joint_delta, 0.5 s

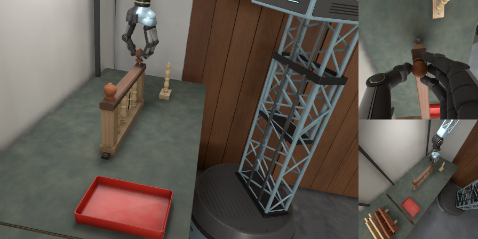R joints 49 61 42 116 -75 37 -103, 609 -139 251, 0 0 -100, -86 52 0, 32, tips 0 -25 176, 30 17 176, 0 30 179, -30 17 176. Torso joints 809. Camera 772 954 571, -28 -83 -49, -96 25 13

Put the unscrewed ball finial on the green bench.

R486485505460574516603485t500509497i500500500m500484496r500500500
